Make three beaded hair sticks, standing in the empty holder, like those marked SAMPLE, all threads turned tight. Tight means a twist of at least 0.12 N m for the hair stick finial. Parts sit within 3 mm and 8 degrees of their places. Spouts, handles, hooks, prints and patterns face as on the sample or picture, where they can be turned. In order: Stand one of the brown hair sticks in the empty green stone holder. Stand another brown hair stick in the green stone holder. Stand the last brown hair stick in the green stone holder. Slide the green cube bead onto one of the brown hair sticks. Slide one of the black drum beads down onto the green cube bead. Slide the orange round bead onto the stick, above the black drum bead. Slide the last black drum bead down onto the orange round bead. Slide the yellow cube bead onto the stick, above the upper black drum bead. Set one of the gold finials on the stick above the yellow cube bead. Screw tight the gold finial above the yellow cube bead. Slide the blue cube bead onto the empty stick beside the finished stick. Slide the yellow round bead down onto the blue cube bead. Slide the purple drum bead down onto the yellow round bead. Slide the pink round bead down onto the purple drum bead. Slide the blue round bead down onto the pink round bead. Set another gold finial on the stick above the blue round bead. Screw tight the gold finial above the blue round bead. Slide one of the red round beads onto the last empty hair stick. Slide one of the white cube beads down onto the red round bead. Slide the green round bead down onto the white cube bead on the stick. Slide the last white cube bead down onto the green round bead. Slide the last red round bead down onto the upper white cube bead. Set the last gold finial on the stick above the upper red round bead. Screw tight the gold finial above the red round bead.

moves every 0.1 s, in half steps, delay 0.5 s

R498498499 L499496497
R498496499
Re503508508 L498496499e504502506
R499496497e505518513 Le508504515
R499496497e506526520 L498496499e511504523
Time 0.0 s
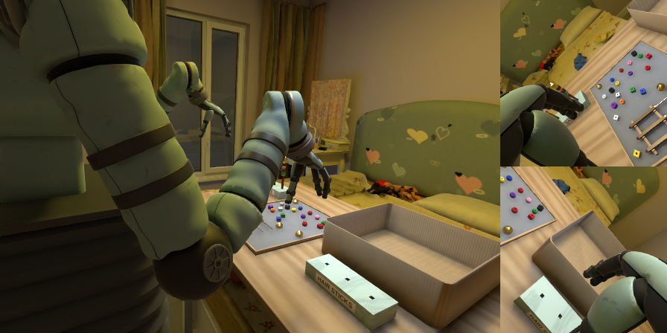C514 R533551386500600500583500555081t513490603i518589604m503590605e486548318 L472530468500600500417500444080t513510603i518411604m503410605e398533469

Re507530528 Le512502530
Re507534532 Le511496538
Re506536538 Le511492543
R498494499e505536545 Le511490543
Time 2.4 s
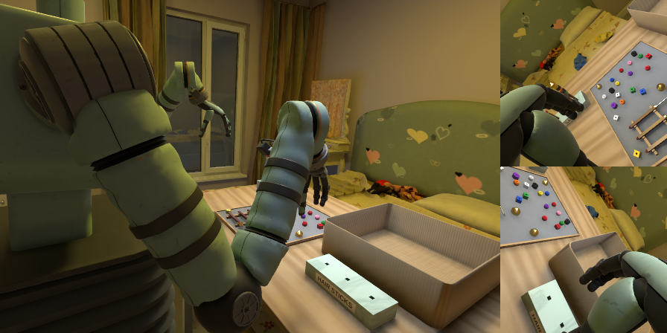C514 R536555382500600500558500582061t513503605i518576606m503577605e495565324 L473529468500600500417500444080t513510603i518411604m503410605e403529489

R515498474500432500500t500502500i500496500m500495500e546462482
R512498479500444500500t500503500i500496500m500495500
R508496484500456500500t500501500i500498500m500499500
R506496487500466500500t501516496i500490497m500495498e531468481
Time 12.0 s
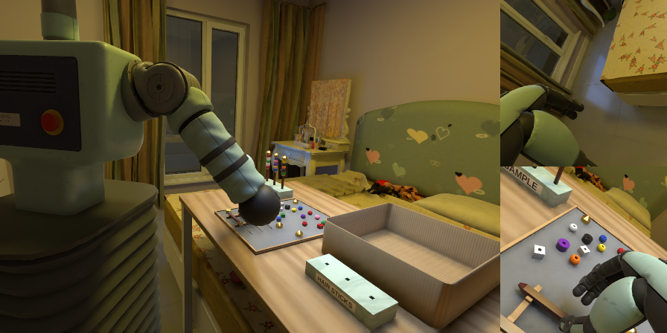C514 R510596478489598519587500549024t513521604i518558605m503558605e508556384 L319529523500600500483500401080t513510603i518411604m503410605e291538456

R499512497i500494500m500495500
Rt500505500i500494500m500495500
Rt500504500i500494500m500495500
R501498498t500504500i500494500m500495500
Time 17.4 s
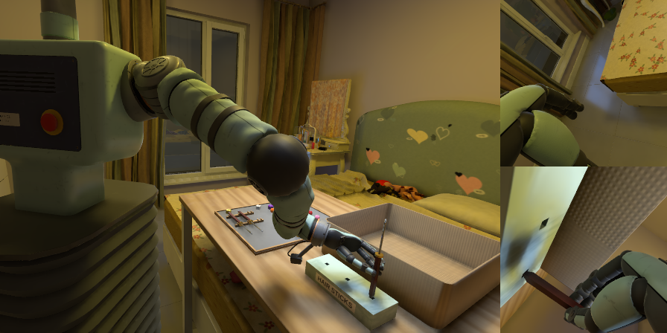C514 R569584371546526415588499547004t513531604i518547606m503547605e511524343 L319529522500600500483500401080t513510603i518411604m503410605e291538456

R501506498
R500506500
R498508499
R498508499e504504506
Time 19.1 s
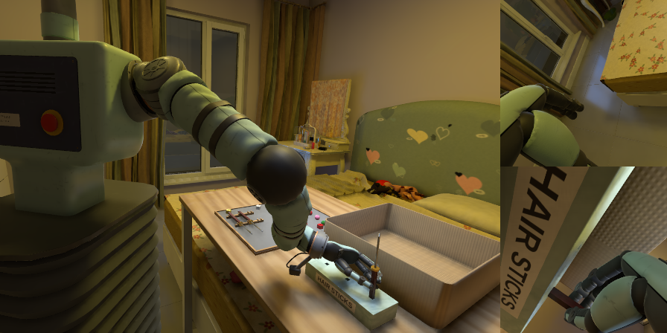C514 R569592371546527415588499547004t513530604i519546605m503547605e511528346 L319529522500600500483500401080t513510603i518411604m503410605e291538456

R466462581520492509500t500491500i500511500m500510501e501506507
R467454593538484514500e511484501
R472452591552474511500t500495500e516460490
R477452586561466507500e518440482
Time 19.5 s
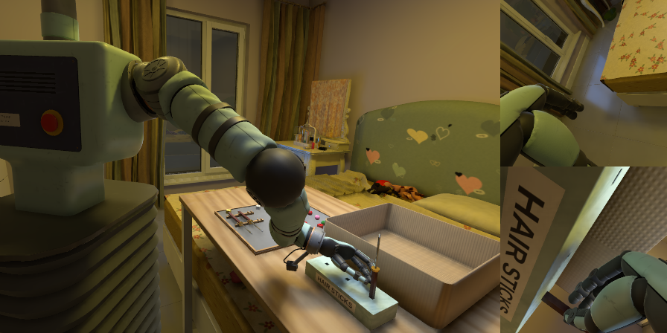C514 R567591375546527415588500547005t513530605i518547606m503547605e511530346 L319529522500600500483500401080t513510603i518411604m503410605e291538456

R478454580564464504500e512438479
R478456578566470505500e506450478
R478458583565484517500e504474491
R479458587562498534500e506494505
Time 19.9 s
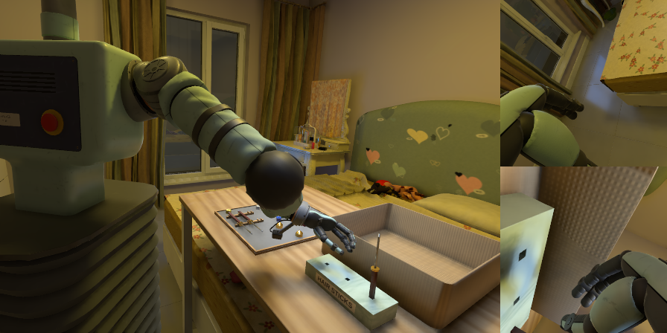C514 R560583394550547427584495555022t513522604i518556605m503556605e511531347 L319529523500600500483500401080t513510603i518411604m503410605e291538456

R481460586549508550500e518498522
R478466583535510561500e529494536
R470470586530506567500
R462472590529500565500
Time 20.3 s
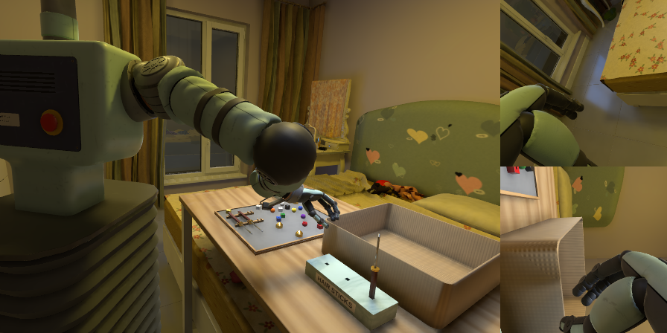C514 R555575414559575470571469564024t513521604i518558606m503557605e513520343 L319529522500600500483500401080t513510603i518411604m503410605e291538456

R446478591530498549500
R433488590528498533500
R419502583516498518500
R409516576
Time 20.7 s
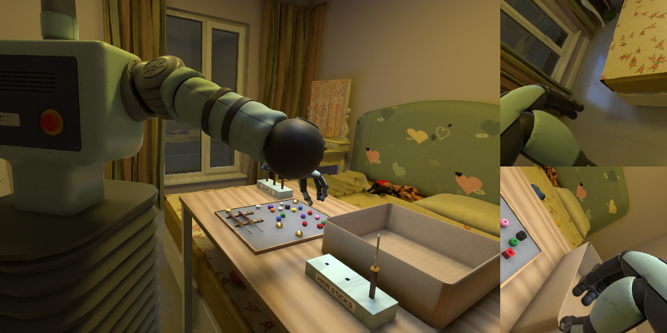C514 R550568434523597498585481550024t513521604i518558606m503557605e517519348 L319529522500600500483500401080t513510603i518411604m503410605e291538456

R405534566502500501500
R402548553
R404562539
R413574525
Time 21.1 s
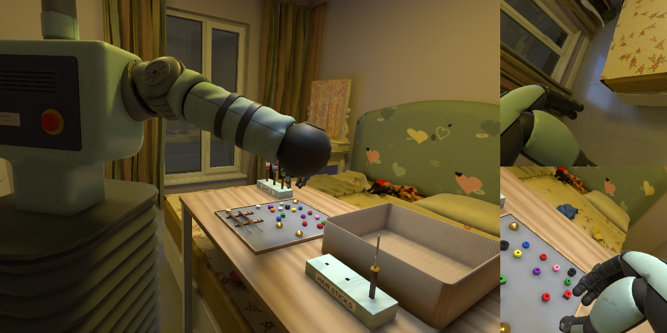C514 R536565455490598518587500548024t513521604i518558606m503557605e523521359 L319529522500600500483500401080t513510603i518411604m503410605e291538456

R433582515
R453580506
R473562501e480528506
R489540499
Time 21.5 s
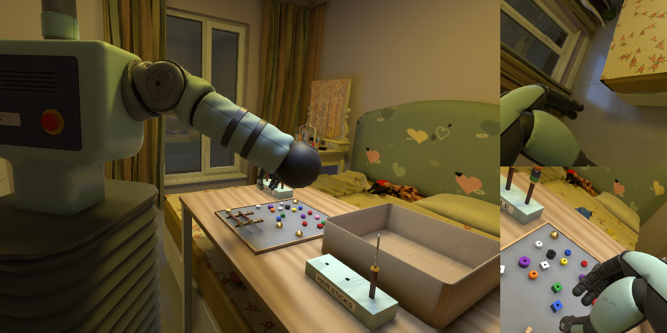C514 R515574470489598519588500548024t513521604i518558606m503557605e525532377 L319529523500600500483500401080t513510603i518411604m503410605e291538456

R498518499
hold
hold
hold
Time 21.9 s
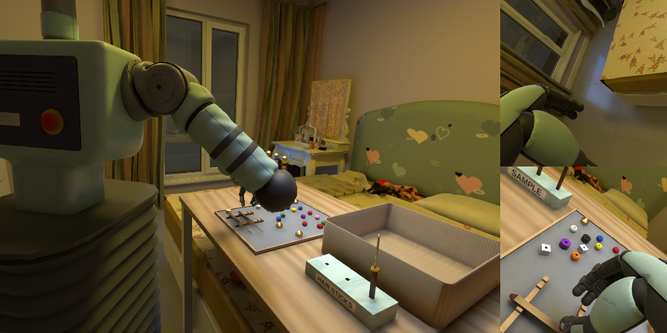C514 R502592473489598519587500548024t513521604i518558606m503557605e516548384 L319529522500600500483500401080t513510603i518411604m503410605e291538456

R502506496
R502516496
R501524498
R501530498t500503500i499496500m501497500
R501522498t500506500i499494500m501494500
